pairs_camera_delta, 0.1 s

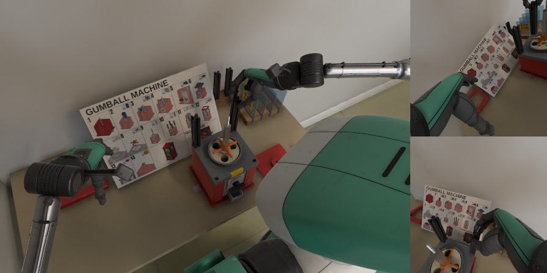R 92 -101 813, -47 65 60, -47 -76 46, 20, tips 14 30 124, 24 65 125, 6 65 125, -10 43 56, -22 42 51. L -232 88 671, -1 56 83, 9 83 -55, 96, tips 15 16 121, 21 -108 123, 4 -110 123, -13 -111 119, -28 -108 100. Base. Camera 925, 1 -56 -83

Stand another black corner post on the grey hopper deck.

R: position x=+15 y=-16 z=-10 rotation rx=+0.3 ry=-0.3 rz=+0.2 grip=+11 thumb thumb_x=+0 thumb_y=-7 thumb_z=+0 index index_x=+0 index_y=+5 index_z=+0 middle middle_x=+0 middle_y=+5 middle_z=+0 ring ring_x=+0 ring_y=-1 ring_z=+4 little little_x=+1 little_y=-3 little_z=+3 | L: position x=+0 y=+0 z=-1 thumb thumb_x=+0 thumb_y=+0 thumb_z=+0 index index_x=+0 index_y=-4 index_z=-3 middle middle_x=+0 middle_y=+0 middle_z=+0 ring ring_x=+0 ring_y=+0 ring_z=+0 little little_x=+0 little_y=+0 little_z=+0 | base forward=+0 left=+0 turn_left=+0.0
